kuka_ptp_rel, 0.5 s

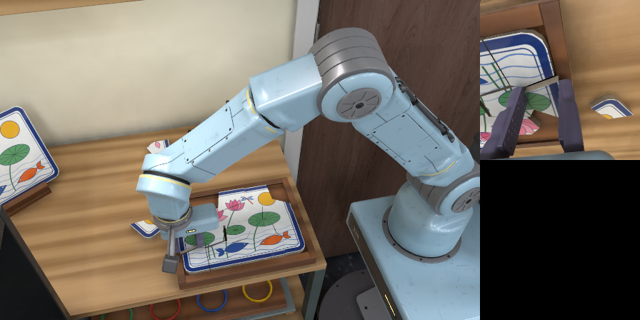R joints -9 36 -16 99 -1 54 61, 584 -14 898, 0 0 -100, 100 4 0, 34. Torso joints 469. Base. Camera 568 486 1648, -14 -67 -73, -98 21 -1

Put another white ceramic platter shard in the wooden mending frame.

PTP_REL {A1 -0.14, A2 2.85, A3 -0.48, A4 -4.03, A5 -3.93, A6 8.57, A7 -1.41}
GRIP(29.0)
